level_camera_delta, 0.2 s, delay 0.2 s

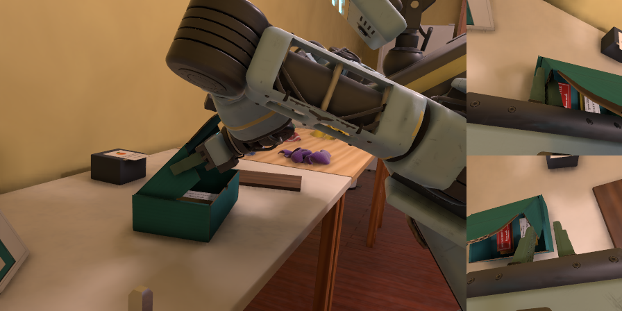R 14 154 1060, -70 70 13, 21 2 98, 30. L -95 208 826, -82 52 23, 23 -8 97, 2. Base. Camera 1135, 1 21 98, 100 -6 0

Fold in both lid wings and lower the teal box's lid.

R492470554490501478499 L503503508504492500498 B500500500
